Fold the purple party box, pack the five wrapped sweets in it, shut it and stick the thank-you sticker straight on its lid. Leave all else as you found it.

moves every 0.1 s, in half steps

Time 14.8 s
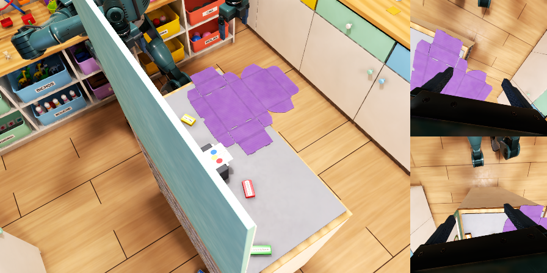C557 R417717481500600500573500568110e345676461 L516717511499600500573500568110e506673584

hold
hold
B500502498
B501504496
B502506495
B502507494
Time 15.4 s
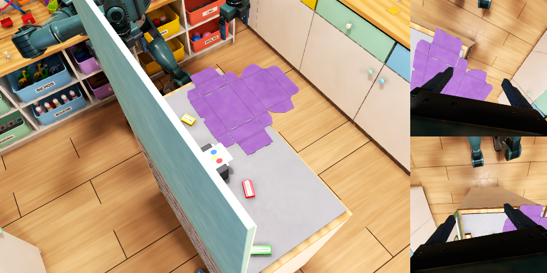C557 R418717481500600500574500567110e345676462 L517717511499600500574500567110e507673584

B502509492
B502511490
B503513488
B504515486
B504516485
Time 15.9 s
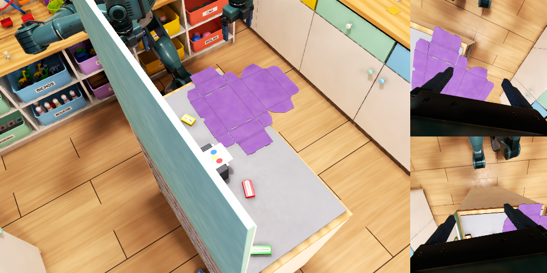C557 R419717483500600500577500564110e346676467 L520717508500600500577500564110e513673582

B504518484
B505520482
B505521480
B506522479
B506524478
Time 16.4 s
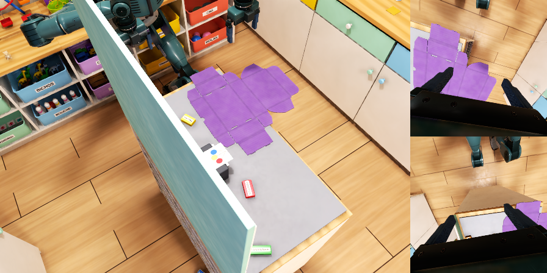C557 R423717487500600500582500558110e348676476 L524717504500600500582500558110e523673579

B507526477
B507527475
B507529474
B507530472
B508531471
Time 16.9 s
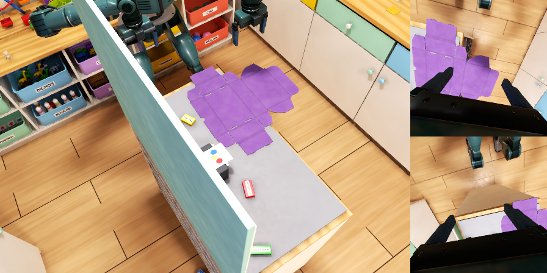C557 R427717491500600500587500550110e353676487 L530717499500600500587500550110e536673573

B509532470
B509534470
B509535469
B509535467
B509536466
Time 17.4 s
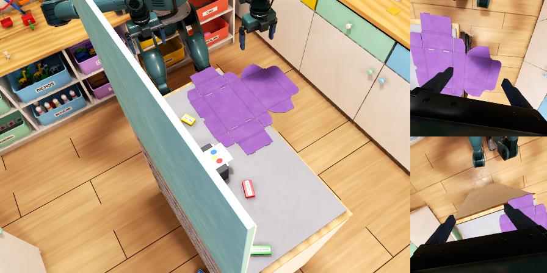C557 R434717496500600500592500539110e359676500 L537717491500600501592500539110e551673564

B509537466
B510538465
B510538465
B511539464
B511540464
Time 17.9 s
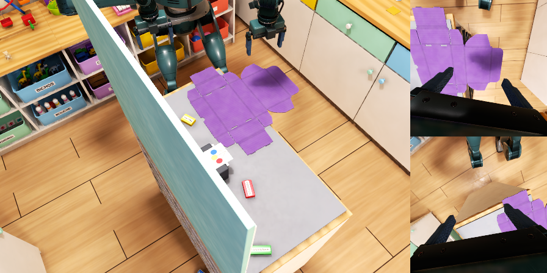C557 R441717500500600500596500526110e368676514 L543717481500600501596500526110e566673552

B511540463
B510540463
B510541462
B511541463
B511541462
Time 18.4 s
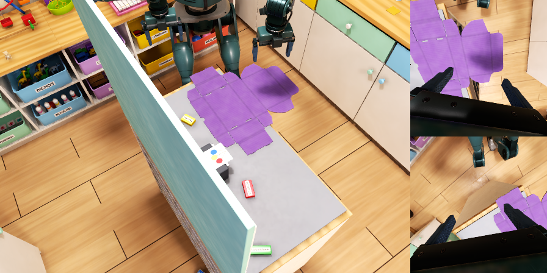C557 R450717503500600500599500513110e379676528 L548717470500600501599500513110e581673537

B511540463
B511541462
B511541462
B511540463
B510539464
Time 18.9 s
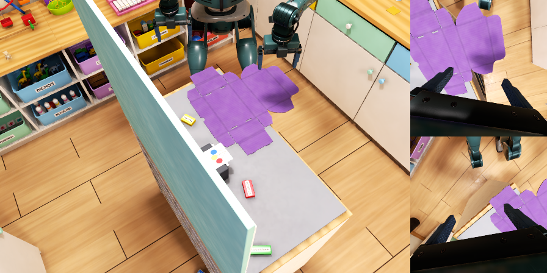C557 R459717505500600500600500499110e392676539 L551717459500600501600500499110e594673520

B510540463
B510540463
B511539464
B510538465
B510537466
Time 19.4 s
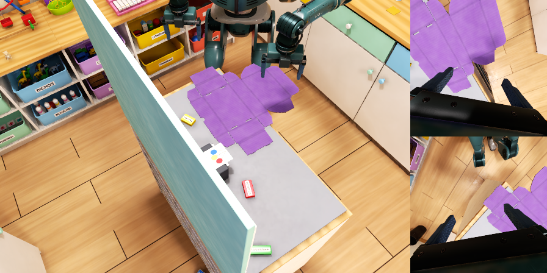C557 R468717505500600500599500485110e406676549 L553717447500600501599500485110e603673502

B509536467
B509535468
B509534468
B509534469
B508533470
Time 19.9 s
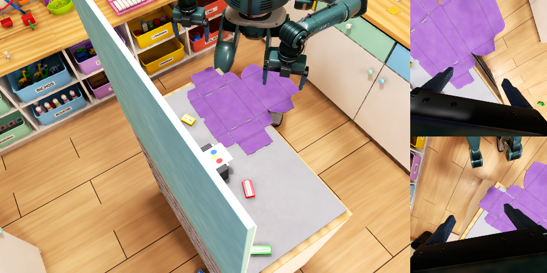C557 R476717505500600500596500473110e420676555 L553717437500600501596500473110e610673485

B508532471
B508530472
B508529473
B507528474
B506526476
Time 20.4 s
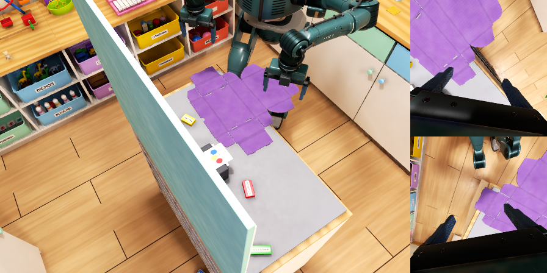C557 R482717504500600500593500463110e432676560 L552717428500600501593500463110e614673470

B506525478
B506523479
B506522480
B505520481
B504519483
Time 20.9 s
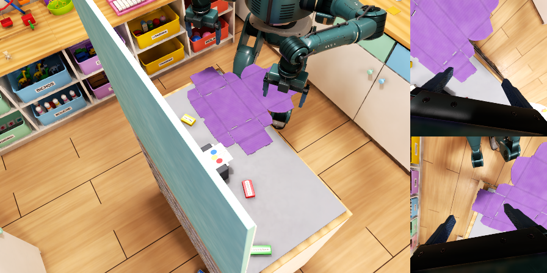C557 R487717502500600500590500456110e442676562 L551717422500600501590500456110e616673458

B504517485
B504515486
B503513487
B503511489
B502510491
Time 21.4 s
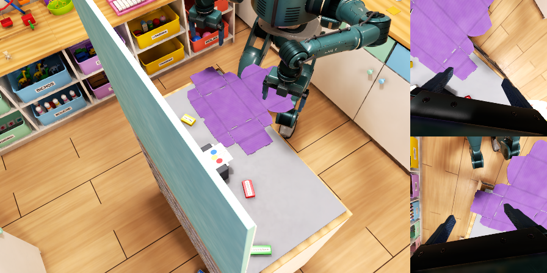C557 R490717501500600500588500452110e448676563 L550717418500600501588500452110e616673451

B502508493
B501506495
B501504496
B501503498
hold
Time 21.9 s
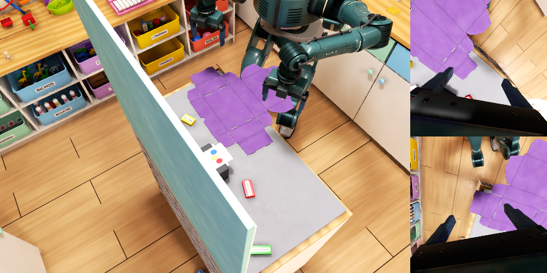C557 R491717501500600500587500451110e450676563 L550717416500600501587500451110e616673448

hold
hold
hold
B501502498
B502506492
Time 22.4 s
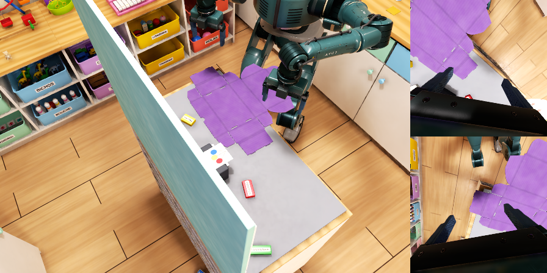C557 R491717501500600500587500451110e450676563 L550717416500600501587500451110e617673448

B505511486
B507516479
B509521474
B510525468
B512528464
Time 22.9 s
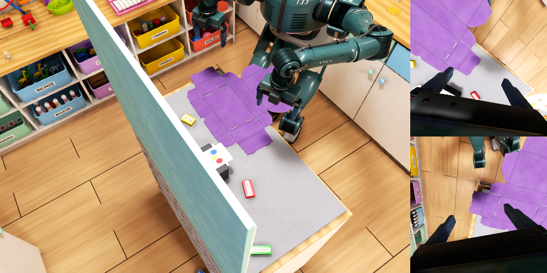C557 R493717500500600500582500443110e457676566 L543717410500600501582500443110e613673437

B514531460
B515534456
B515535455
B516536453
B516536453
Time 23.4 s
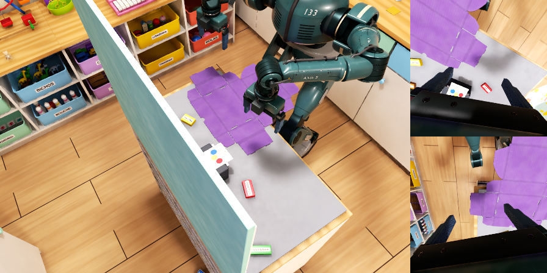C557 R495717498500600500571500430110e471676569 L530717401500600501571500430110e604673416

B516536453
B516535455
B515534456
B514531460
B512528464
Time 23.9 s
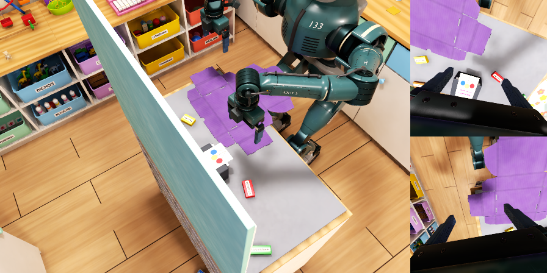C557 R498717496500600500559500419110e486676569 L516717394500600501559500419110e591673397

B510524469
B509520473
B507515479
B505511486
B502506493
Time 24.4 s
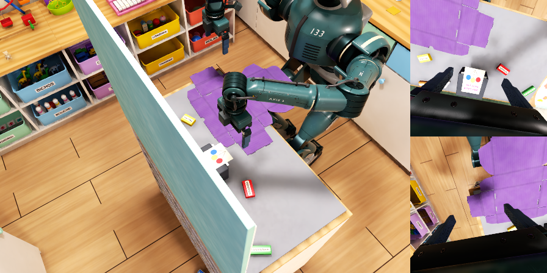C557 R498717494500600500552500415110e493676569 L509717392501600501552500415110e582673387

hold
hold
hold
hold
hold
R500494500e500494500 L500494500e500494500
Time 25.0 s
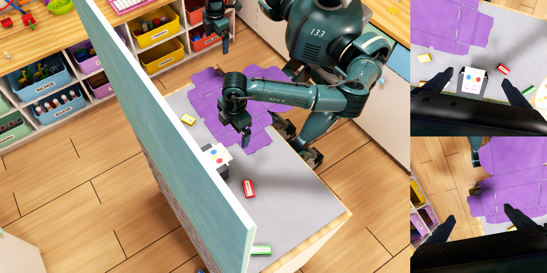C557 R498717494500600500552500415110e494676569 L509717392500600500552500414110e582673387

R500480500e500480500 L500480500e500480500
R500466500e500466500 L500466500e500466500
R500456500e500458500 L500454500e499458502
R500446500e501454498 L500446500e499454504
R500450500e501456498 L500452500e499456502
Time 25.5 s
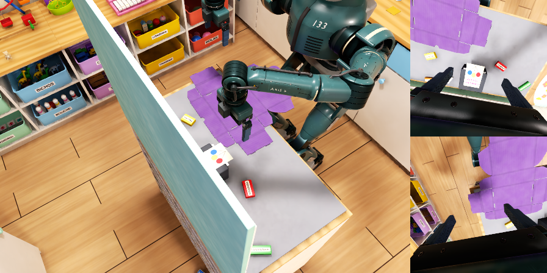C557 R499705494500600500552500414110e494667569 L509706392500600501552500415110e582664387

R500458500e500458500 L500460500e500460500
R500464500e500460500 L500462500e500460500
R500462500e500460500 L500462500e500460500
R500460500e500460500 L499460502e500460500
R500458500e500460500 L499460502e500460500
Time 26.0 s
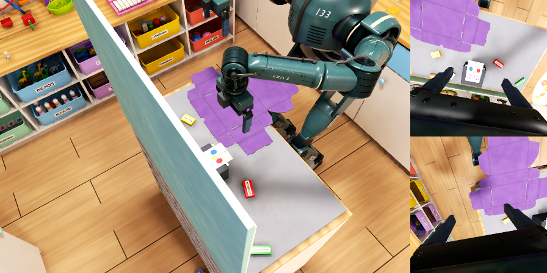C557 R499694494500600500552500415110e494656569 L509695392500600501552500414110e582653387

R500462500e500462500 L500462500e500460500
R500464500e500462500 L500462500e501462498
R500466500e499462502 L500466500e501462498
R500476500e499466502 L500476500e501466496
R500490500
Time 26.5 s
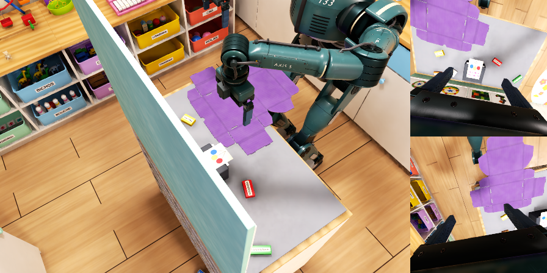C557 R499686494500600500552500415110e494645569 L509686392500600500552500414110e582643387

L501498498
hold
L500496500
hold
R502500501500502500460 L499500504500502500460
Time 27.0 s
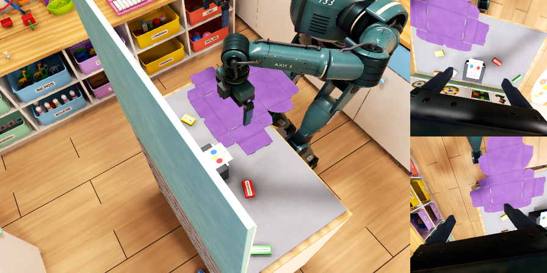C557 R499686494500600500552500414110e494645569 L509686392500600500552500414109e582643387

R510504506501518498460 L498502516503518503460
R521510513501538498460 L496504531506538507460
R528522516501560496460 L495510550509558510460
R532536517500576494460 L492518564511574511460
R530546516500584494460e506506522 L491530567512584513460e497524490
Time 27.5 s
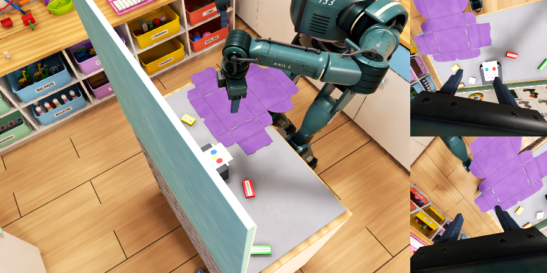C557 R505692498503600500505500400068e495646572 L507690404495599509505509401064e582646385

R526552515503586493460e507504520 L492538564514586514460e495528491
R523552511503586493460e506508517 L493542560514586514460e490536492
R520554510500586494460e503514519 L495548556514584514460e485544494
R518556509500586494460e502514518 L494552553514584514460e483546500
R518556509502586494464e502516516 L493554549513584516467e477546499
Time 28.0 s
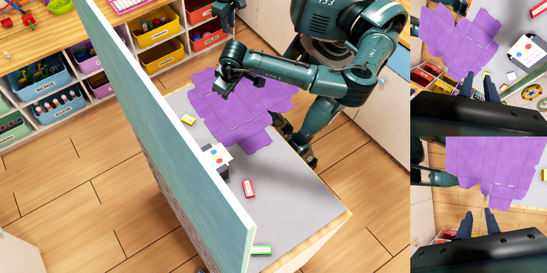C557 R510707501508600497431503427023e496648577 L505702419495596526431516429019e579656383

R518556509503586493500e500516511 L494558547512584520500e481548503
R516554508506584491500e499514508 L495558545511582526500e488550497
R514556508508586490500e497514503 L496560543511580532500e498554495
R515556506508584490500e496514500 L495560539511576537500e503554493
R515556506508584490500e496516500 L494562536512576539500e505558493
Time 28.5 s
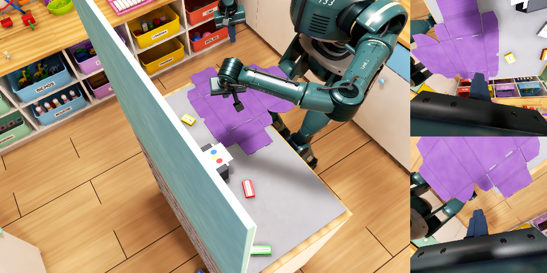C557 R514723503512599495401512498000e495653579 L504719431494592540400494497000e577670383

R512556507509584488500e496518500 L494562536512576541500e503558499
R512556507511586489500 L496566537512576541500e499562504
R512556507511584489500 L496564537512576539500e496562509
R512558507508586490500e494542509 L496566533512578539500e490560513
R510554506508582490500e497548512 L495562530512574539500e490558520
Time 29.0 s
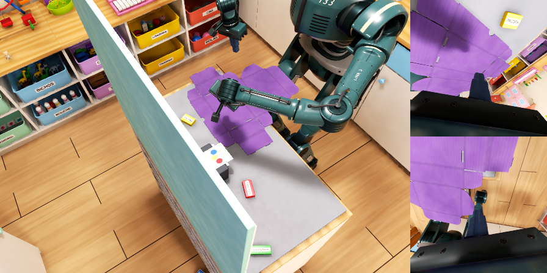C557 R517739505517598492431518571000e494659579 L502736440495584555430458558000e576686384

R507540505507562492500 L497548525509556532500e491544518
R506528502504542495500e499522504 L500534517505538521500e493524512
R504516501503522499500e500522506 L499518508503520510500
Re500518504 L499508502501506503500
hold
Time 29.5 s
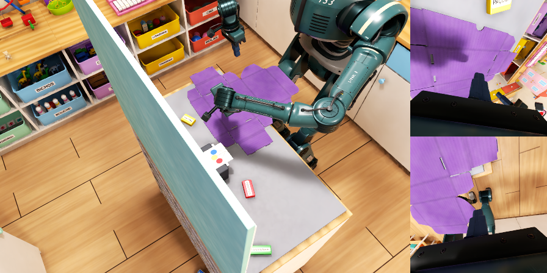C557 R518744505517598490453517587000e493666581 L502743443498581559453447571000e574693388

R500500500
hold
hold
Re502514507
Re503530508
Re504540510
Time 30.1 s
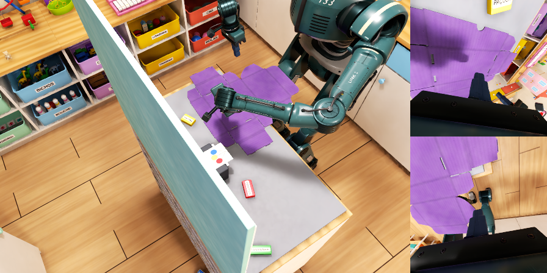C557 R518744505517598490453517587000e494669582 L502743443498581559452448570000e574693388

Re507544514 Le500500500
Re508546512
R497502501e508540512
Re509540510
Re509540506
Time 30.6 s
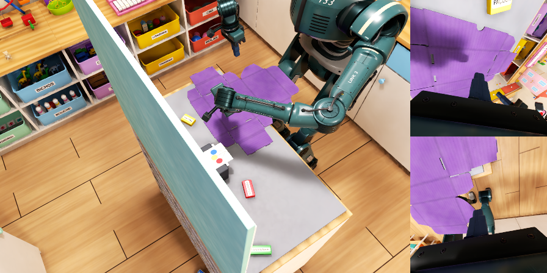C557 R518744505517598490453517587000e496681585 L502743443498581559452447570000e574693388

Re510542508
Re510540502
R500500500e511540500
Re513544501
Re513544499
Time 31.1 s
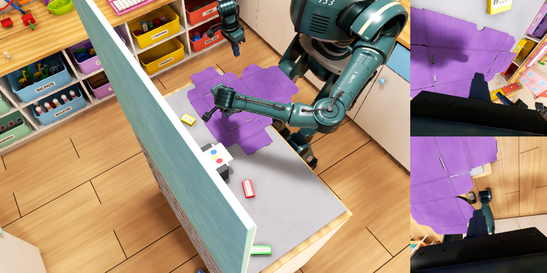C557 R518744505518598490453518587000e498692586 L502743443498581559452447570000e574693388

Re514544497
Re517548496
R500500500502500501500e517550496
Re517550490
Re522554489
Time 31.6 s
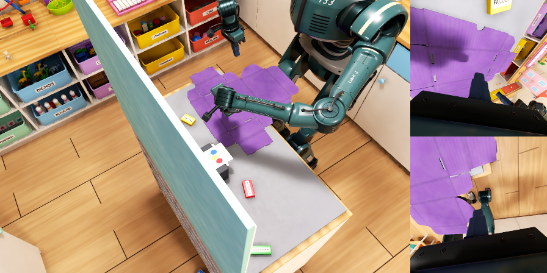C557 R518744505518598490453517587000e503704585 L502743443498581559452447570000e574693388

Re527558487
Re527556485
hold
Re507514494
hold
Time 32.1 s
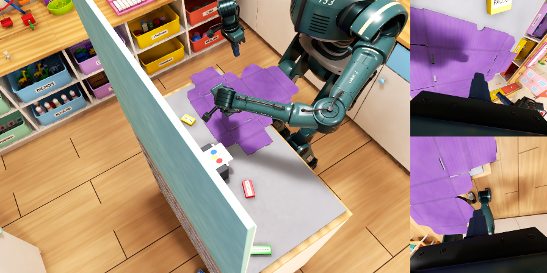C557 R518744505518598490453517587000e508715582 L502743443498581559452447570000e574693388

hold
R510510513479492494500 L497522501
R519518527458484488500 L495542502
R523520535449482486500 L496550505
R523518529451482487500 L494546504
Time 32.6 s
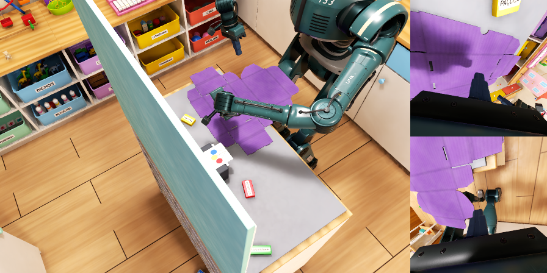C557 R522747510527591469448541575000e518703602 L501750444498581559452448571000e573696390

R521518523453482488500 L493546502
R518522520454482492500 L495544502
R515526517457482500500 L500540500
R514528514459482505500 L501536498
R513532511457482511500 L500528500
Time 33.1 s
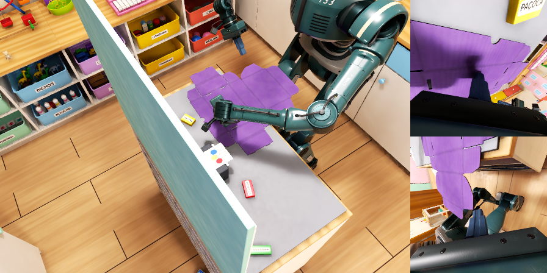C557 R527753515538571441440568543000e518673609 L500759444497580559453447570000e572701392

R510540506454480518500
R512542492458480520500
R521544469476488512500
R528544451
R529544443
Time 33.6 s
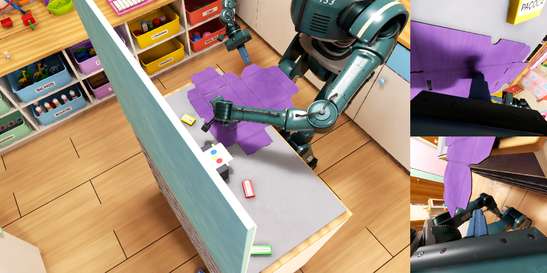C557 R532765510539557428429569516000e524691611 L500759444497580559453447570000e572702393

R528546440
R528546440e510586470
R525540448e506568468 Le497502503
R514522471
R503506493
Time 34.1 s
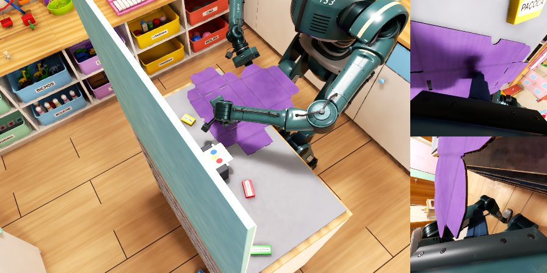C557 R539775497539557428429569516000e527711604 L500759444497580560453446570000e572701392

hold
hold
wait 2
R496502500
hold
hold
